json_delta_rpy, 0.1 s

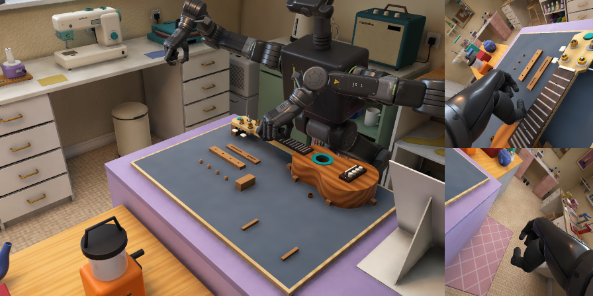R 424 -385 179, 0 0 -100, 100 1 0, 10, tips 18 29 107, 18 65 107, 6 44 74, -10 40 66, -22 39 59. L 461 166 91, 2 -1 -100, -89 45 -2, 10, tips 18 -29 106, 17 -65 108, 6 -43 74, -10 -40 66, -21 -39 60. Base. Camera 1245 870 686, -55 -66 -51, -77 64 -1

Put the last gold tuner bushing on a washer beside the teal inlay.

{"right": {"grip": 0.11}, "left": {"position": {"x": 3.1, "y": 14.4, "z": -1.5}, "rotation": {"roll": 0.3, "pitch": 0.5, "yaw": -7.3}, "grip": 0.11}}
